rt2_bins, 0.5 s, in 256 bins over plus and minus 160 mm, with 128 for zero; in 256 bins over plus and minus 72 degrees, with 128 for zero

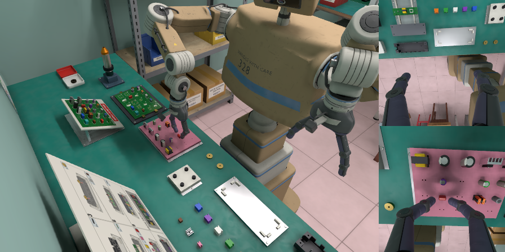R 368 -112 42, 0 0 -100, 1 -100 0, 25, tips 0 -21 147, 0 21 147. L 274 352 291, 0 0 -100, 0 -100 0, 126, tips 0 75 146, 0 -74 147. Base. Camera 785 528 787, -43 -59 -68, -81 59 0

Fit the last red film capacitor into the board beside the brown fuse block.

0 128 128 122 128 128 128 204 128 128 128 128 128 128 128 127 128 128 128 128 0 128 128 128 128 128 128 128 128 128
